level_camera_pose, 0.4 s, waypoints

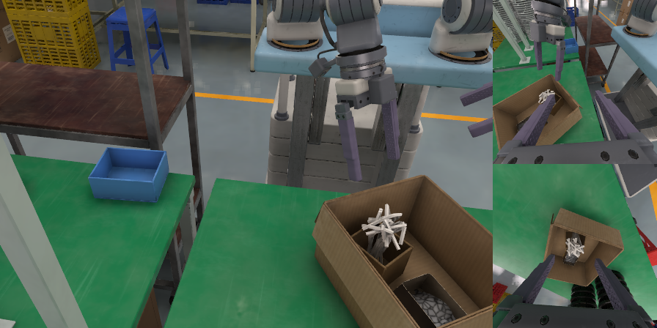R 203 388 494, 23 92 -31, 81 0 59, 80. L 357 329 542, -76 62 22, 26 -2 97, 80. Camera 612, 0 62 78, 100 -1 0
R551597373523592469581500559080 L589582386424562522526498597080

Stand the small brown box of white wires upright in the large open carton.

R550596374523592469581500559080
